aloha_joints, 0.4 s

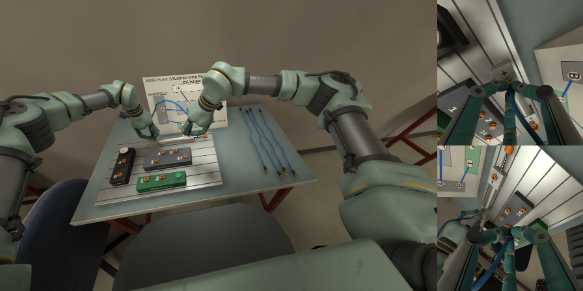R joints 93 26 -88 103 -114 75 52, 529 23 205, 21 45 -87, -97 -4 -25, 7, tips 0 -13 146, 9 5 146, -11 5 146. L joints 95 25 -114 58 -95 77 14, 664 215 87, 12 -8 -99, 99 10 11, 7, tips 0 12 146, 10 -6 146, -10 -6 145. Torso joints 333. Base. Head -10 48. Camera 105 -13 586, 65 -12 -75, -17 -98 0
[1.657, 0.433, -1.994, 1.017, -1.661, 1.341, 0.239, 0.05, 0.000, 0.012, 0.146, 0.010, -0.006, 0.146, -0.010, -0.006, 0.145, 1.628, 0.449, -1.536, 1.792, -1.994, 1.305, 0.908, 0.05, 0.000, -0.013, 0.146, 0.009, 0.005, 0.146, -0.011, 0.005, 0.146, 0.333, 0.000, 0.000, 0.000, -0.175, 0.838]

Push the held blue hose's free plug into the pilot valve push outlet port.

[1.664, 0.433, -1.994, 1.020, -1.660, 1.346, 0.239, 0.00, 0.000, -0.002, 0.138, -0.008, 0.004, 0.134, 0.007, 0.005, 0.134, 1.628, 0.450, -1.536, 1.795, -1.995, 1.304, 0.910, 0.00, -0.001, 0.004, 0.136, -0.005, -0.005, 0.136, 0.007, -0.008, 0.134, 0.333, 0.000, 0.000, 0.000, -0.175, 0.838]
